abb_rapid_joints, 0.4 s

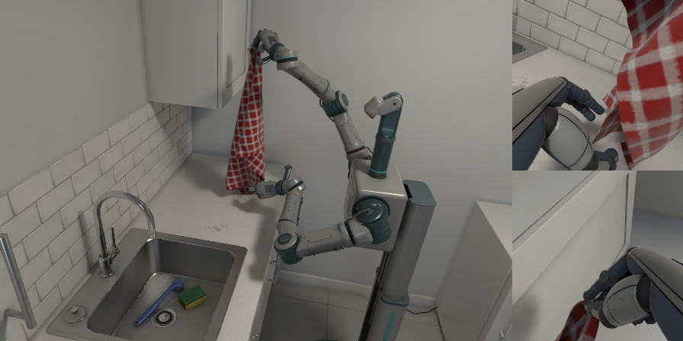R joints 150 20 74 62 -110 -114 95, 558 -258 1642, 54 -73 -42, 25 -34 91, 0, tips 17 41 123, 26 48 119, 6 48 123, -8 28 65, -17 31 56. L joints 62 8 98 106 -151 -92 170, 505 -224 1030, 38 -78 -49, -90 -44 1, 50, tips 15 -15 122, 24 -80 123, 6 -80 123, -9 -31 78, -18 -32 70. Torso joints 841. Camera 317 1232 1881, 12 -88 -47, -98 -17 5
T_ROB_R: MoveAbsJ [150.2,20.3,74.1,61.8,-109.6,-114.3,94.9], vmax, fine, tool0;
T_ROB_R: g_MoveTo 0.0;
T_ROB_R: Set_thumb [16.7,41.5,123.0];
T_ROB_R: Set_index [25.7,48.4,119.2];
T_ROB_R: Set_middle [6.5,47.9,123.2];
T_ROB_R: Set_ring [-8.2,28.3,64.6];
T_ROB_R: Set_little [-16.8,31.1,56.1];
T_ROB_L: MoveAbsJ [62.0,8.3,98.4,106.2,-151.2,-91.5,170.4], vmax, fine, tool0;
T_ROB_L: g_MoveTo 49.6;
T_ROB_L: Set_thumb [14.9,-15.3,121.9];
T_ROB_L: Set_index [23.6,-79.5,123.1];
T_ROB_L: Set_middle [5.9,-80.2,122.6];
T_ROB_L: Set_ring [-8.7,-31.3,78.2];
T_ROB_L: Set_little [-18.4,-32.2,70.2];
Set_torso [840.8];

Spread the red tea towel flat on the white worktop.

T_ROB_R: Set_thumb [20.1,73.5,104.7];
T_ROB_R: Set_index [18.9,36.9,113.7];
T_ROB_R: Set_middle [3.7,32.5,114.2];
T_ROB_R: Set_ring [-8.4,28.4,63.7];
T_ROB_R: Set_little [-16.1,31.1,56.8];
T_ROB_L: MoveAbsJ [62.0,8.0,98.3,105.8,-151.2,-91.5,170.4], vmax, fine, tool0;
T_ROB_L: g_MoveTo 47.3;
T_ROB_L: Set_thumb [14.9,-17.2,121.9];
T_ROB_L: Set_index [23.6,-77.5,123.1];
T_ROB_L: Set_middle [5.9,-78.2,122.6];
T_ROB_L: Set_ring [-8.8,-31.6,77.4];
T_ROB_L: Set_little [-18.0,-32.2,71.3];
